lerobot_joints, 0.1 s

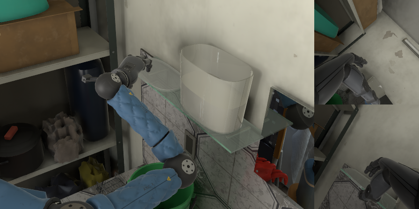R joints 80 40 -45 115 23 -95 61, 577 -238 1636, 65 -1 -76, 73 -26 63, 54, tips 17 12 124, 27 83 125, 6 83 125, -16 83 121. L joints 92 23 -10 128 70 -89 128, 296 79 1868, 2 -100 4, -100 -2 -6, 96, tips 17 13 122, 29 -106 124, 6 -107 125, -18 -107 121. Torso joints 709. Camera -448 -541 2237, 81 18 -56, 22 -98 0
{"right_j1.pos": 80.0, "right_j2.pos": 39.7, "right_j3.pos": -45.0, "right_j4.pos": 114.9, "right_j5.pos": 23.4, "right_j6.pos": -94.7, "right_j7.pos": 61.5, "right_grip.pos": 57, "right_thumb_x.pos": 17.0, "right_thumb_y.pos": 12.1, "right_thumb_z.pos": 123.6, "right_index_x.pos": 26.9, "right_index_y.pos": 83.3, "right_index_z.pos": 125.0, "right_middle_x.pos": 5.6, "right_middle_y.pos": 82.5, "right_middle_z.pos": 124.5, "right_ring_x.pos": -15.8, "right_ring_y.pos": 82.5, "right_ring_z.pos": 121.0, "left_j1.pos": 91.6, "left_j2.pos": 23.1, "left_j3.pos": -10.3, "left_j4.pos": 127.5, "left_j5.pos": 69.8, "left_j6.pos": -88.9, "left_j7.pos": 128.4, "left_grip.pos": 100, "left_thumb_x.pos": 16.8, "left_thumb_y.pos": 12.6, "left_thumb_z.pos": 122.0, "left_index_x.pos": 29.1, "left_index_y.pos": -105.9, "left_index_z.pos": 123.5, "left_middle_x.pos": 5.6, "left_middle_y.pos": -106.9, "left_middle_z.pos": 124.6, "left_ring_x.pos": -18.0, "left_ring_y.pos": -107.0, "left_ring_z.pos": 121.0, "t1.pos": 709.2}

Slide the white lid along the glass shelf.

{"right_j1.pos": 81.2, "right_j2.pos": 35.1, "right_j3.pos": -51.0, "right_j4.pos": 105.6, "right_j5.pos": 16.2, "right_j6.pos": -93.7, "right_j7.pos": 58.7, "right_grip.pos": 53, "right_thumb_x.pos": 17.0, "right_thumb_y.pos": 11.0, "right_thumb_z.pos": 123.6, "right_index_x.pos": 26.9, "right_index_y.pos": 83.3, "right_index_z.pos": 124.0, "right_middle_x.pos": 5.6, "right_middle_y.pos": 81.5, "right_middle_z.pos": 124.5, "right_ring_x.pos": -15.9, "right_ring_y.pos": 80.9, "right_ring_z.pos": 121.0, "left_j1.pos": 91.6, "left_j2.pos": 23.1, "left_j3.pos": -10.3, "left_j4.pos": 127.5, "left_j5.pos": 69.9, "left_j6.pos": -88.9, "left_j7.pos": 128.4, "left_grip.pos": 100, "left_thumb_x.pos": 16.8, "left_thumb_y.pos": 12.6, "left_thumb_z.pos": 122.0, "left_index_x.pos": 29.1, "left_index_y.pos": -105.9, "left_index_z.pos": 123.5, "left_middle_x.pos": 5.6, "left_middle_y.pos": -106.9, "left_middle_z.pos": 124.6, "left_ring_x.pos": -18.0, "left_ring_y.pos": -107.0, "left_ring_z.pos": 121.0, "t1.pos": 709.3}
